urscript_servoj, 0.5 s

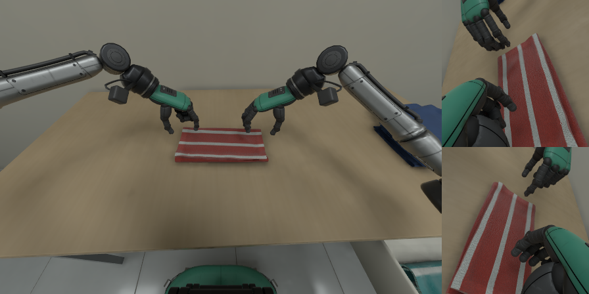R joints 71 45 -45 100 91 -82 -33, 529 -123 891, 0 1 -100, 21 98 1, 59, tips 15 10 124, 21 84 125, 4 84 125, -12 85 122, -27 87 109. L joints 105 53 -90 98 114 -61 -39, 534 117 891, 0 0 -100, -20 98 0, 39, tips 15 -9 125, 15 -84 126, 7 -43 74, -10 -40 66, -21 -39 59. Torso joints 160. Base. Head 0 35. Camera 189 0 1197, 66 0 -75, 0 -100 0
servoj([1.2383, 0.7836, -0.7811, 1.7415, 1.5904, -1.4305, -0.5782]) # right
rq_move(98) # right
set_thumb([0.015, 0.010, 0.124]) # right
set_index([0.021, 0.084, 0.125]) # right
set_middle([0.004, 0.084, 0.125]) # right
set_ring([-0.012, 0.085, 0.122]) # right
set_little([-0.027, 0.087, 0.109]) # right
servoj([1.8400, 0.9206, -1.5626, 1.7138, 1.9839, -1.0700, -0.6736]) # left
rq_move(150) # left
set_thumb([0.015, -0.009, 0.125]) # left
set_index([0.015, -0.084, 0.126]) # left
set_middle([0.007, -0.043, 0.074]) # left
set_ring([-0.010, -0.040, 0.066]) # left
set_little([-0.021, -0.039, 0.059]) # left
set_torso([0.160])
set_base([0.000, 0.000, 0.0000])
set_head([0.0001, 0.6121])

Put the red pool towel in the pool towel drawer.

servoj([1.2872, 0.6850, -0.8038, 1.5945, 1.6430, -1.5155, -0.7929]) # right
rq_move(88) # right
set_thumb([0.015, 0.008, 0.124]) # right
set_index([0.021, 0.085, 0.125]) # right
set_middle([0.004, 0.086, 0.125]) # right
set_ring([-0.012, 0.086, 0.122]) # right
set_little([-0.027, 0.088, 0.109]) # right
servoj([1.8196, 0.8111, -1.5473, 1.5421, 2.1030, -1.1770, -0.9492]) # left
rq_move(144) # left
set_thumb([0.015, -0.008, 0.125]) # left
set_index([0.015, -0.085, 0.126]) # left
set_little([-0.021, -0.039, 0.060]) # left
